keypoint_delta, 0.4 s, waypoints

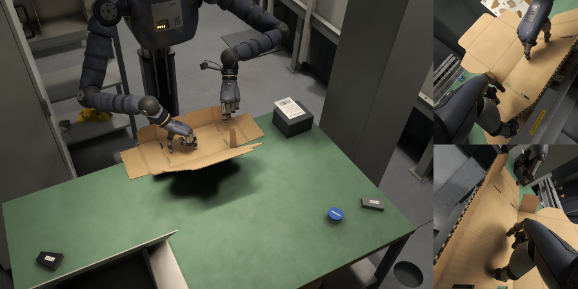R -131 1134 1094, 6 95 -29, 98 -1 17, 53, tips 11 0 124, 13 91 125, 6 44 73, -10 41 65, -21 40 58. L 29 1092 1238, 0 99 -13, 2 13 99, 46, tips 15 -5 121, 15 -88 122, 6 -43 74, -10 -40 66, -22 -39 59. Base. Camera 1150, 0 71 70, 100 0 0

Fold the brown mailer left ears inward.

R499517496501499504492501502t504503501i501499501m500500499r500500499l500500500 L498490466499498501499501510t498499500i500500499m500500499r500501500l500500500 B500500500
